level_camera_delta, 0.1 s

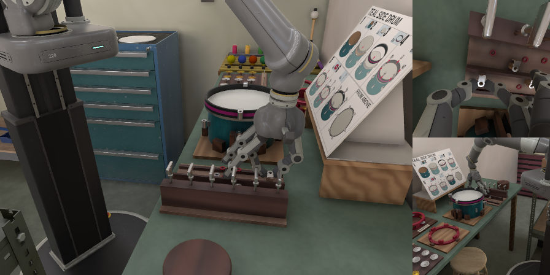R 149 421 618, -7 100 0, -100 -7 6, 10, tips 0 -18 176, 30 104 172, 0 15 178, -30 108 169. Base. Camera 468, -1 47 88, 100 2 0

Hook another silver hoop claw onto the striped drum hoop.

R499487501500500500490t500504499i500498501m500495498r500495503 B500500500
